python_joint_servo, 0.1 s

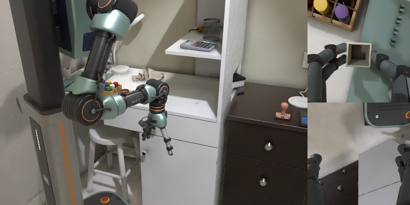R joints -40 9 128 7 -88 -85, 204 -259 763, 0 0 -100, 0 100 0, 126, tips 0 -75 146, 12 74 147, -12 74 147. L joints 12 41 76 51 -110 -56, 392 465 836, -29 -22 -93, -65 76 2, 35, tips 0 26 145, 12 -26 146, -12 -26 147. Torso joints 749. Base. Camera -497 -1093 1462, 57 70 -43, 77 -64 -2
right.servo_j([-0.696, 0.152, 2.241, 0.116, -1.540, -1.476])
right.gripper.move(0.126)
right.move_thumb(0.000, -0.075, 0.146)
right.move_index(0.012, 0.074, 0.147)
right.move_middle(-0.012, 0.074, 0.147)
left.servo_j([0.209, 0.718, 1.335, 0.887, -1.925, -0.979])
left.gripper.move(0.035)
left.move_thumb(0.000, 0.026, 0.145)
left.move_index(0.012, -0.026, 0.146)
left.move_middle(-0.012, -0.026, 0.147)
torso.move(0.749)
base.move(0.000, 0.000, 0.000)

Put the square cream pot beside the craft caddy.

left.servo_j([0.204, 0.673, 1.413, 0.906, -1.911, -0.733])
left.gripper.move(0.020)
left.move_thumb(0.000, 0.012, 0.141)
left.move_index(0.012, -0.016, 0.144)
left.move_middle(-0.012, -0.014, 0.144)
